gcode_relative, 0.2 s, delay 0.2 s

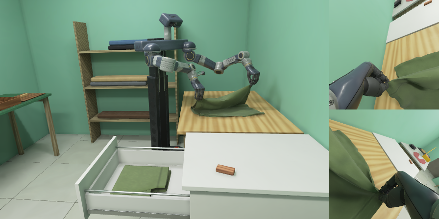R 416 -56 324, 0 0 -100, 95 -31 0, 0, tips 16 37 125, 22 50 126, 4 52 126, -12 47 122, -28 49 110. L 626 304 399, 0 0 -100, -95 31 0, 0, tips 15 -44 123, 23 -53 127, 5 -44 122, -13 -47 122, -27 -49 110. Base. Camera 1399 -1310 747, -70 64 -30, 68 73 -4

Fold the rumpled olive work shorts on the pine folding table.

G4 P0
